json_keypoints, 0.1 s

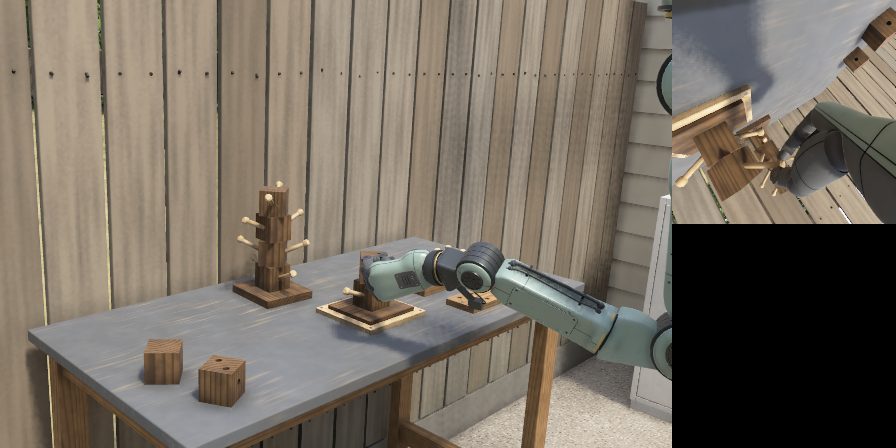R 586 177 140, 95 -31 2, 29 85 -43, 2, tips 21 41 149, 22 72 150, 8 54 79, -13 51 70. Camera -493 1048 569, 79 -56 -24, -57 -82 4
{"arm": {"points": [471.9, 214.8, 137.4, 582.7, 167.9, 145.1, 589.2, 187.0, 135.5], "thumb": [20.6, 41.5, 148.6], "index": [21.5, 72.2, 150.1], "middle": [8.3, 53.5, 78.6], "ring": [-13.5, 50.9, 70.2]}}

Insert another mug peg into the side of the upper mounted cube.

{"arm": {"points": [474.9, 213.3, 135.2, 586.0, 167.4, 142.3, 591.8, 184.5, 133.7], "thumb": [21.4, 45.8, 147.4], "index": [21.3, 66.9, 148.7], "middle": [8.3, 53.6, 78.0], "ring": [-13.5, 50.9, 70.3]}}
